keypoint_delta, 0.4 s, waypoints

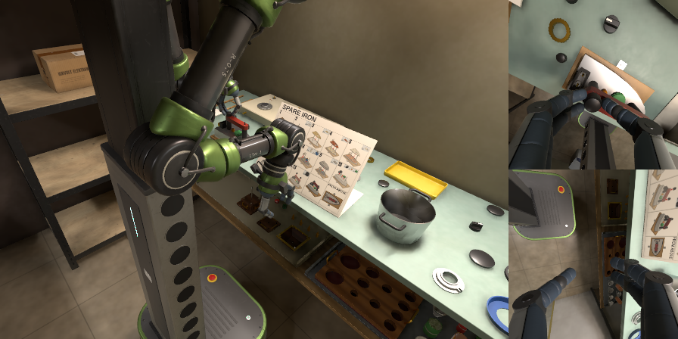R 97 611 668, 22 95 22, 67 -31 67, 49, tips 0 -34 146, 12 32 147, -12 32 147. L -89 630 1323, 0 100 1, 93 0 -38, 22, tips 0 20 145, 12 -17 146, -12 -20 147. Base. Camera 775, 3 59 81, 100 -4 0

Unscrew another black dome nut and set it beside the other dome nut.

R500500500497501497504499503t500500500i500500500m500500500 L500500501489499488510499506t500501501i500506501m500503500 B500500500
